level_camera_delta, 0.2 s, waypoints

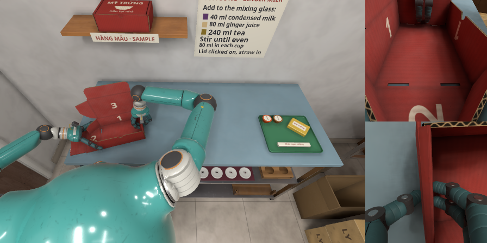R -206 804 571, -10 99 -3, -95 -11 -29, 10, tips 0 -13 143, 12 15 145, -12 15 145. L -410 807 506, 89 40 21, 24 -2 -97, 126, tips 0 82 142, 12 -88 140, -12 -83 142. Base. Camera 833, 2 80 60, 100 -2 0

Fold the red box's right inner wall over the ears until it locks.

R499502500500500500490t500510496i500490496m500489496 L500500500500500500500t500493504i500504503m500508504 B500500500
